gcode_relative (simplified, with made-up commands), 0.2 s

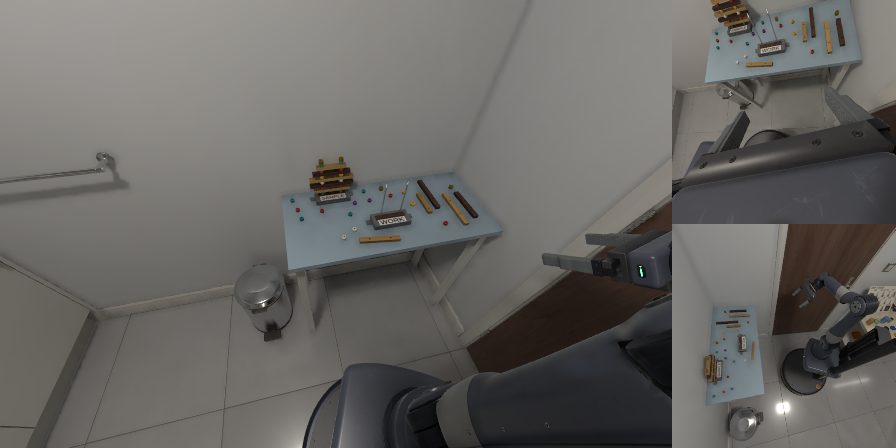R 366 -203 361, 58 41 -70, 57 -82 0, 110. Base. Head 12 48. Camera 15 169 725, 65 14 -75, 21 -98 0

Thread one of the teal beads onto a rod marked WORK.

G91 G1 X1.0 Y-0.2 Z-0.4
M100 (base) 49.2 -35.9 4.9
